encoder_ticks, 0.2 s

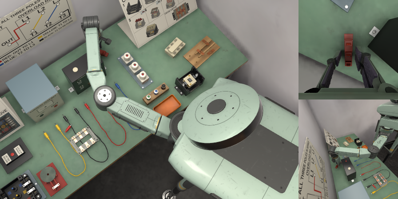R joints -15 93 87 65 88 94 117, 837 -200 38, 0 0 -100, -21 98 0, 40. Torso joints 618. Base. Camera 180 390 1623, 17 -30 -94, -84 -54 2
1883,3106,3036,2788,3053,3118,3379,40,618,0,0,2048

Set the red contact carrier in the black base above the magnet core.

1881,3096,3043,2791,3059,3107,3378,15,618,0,0,2048
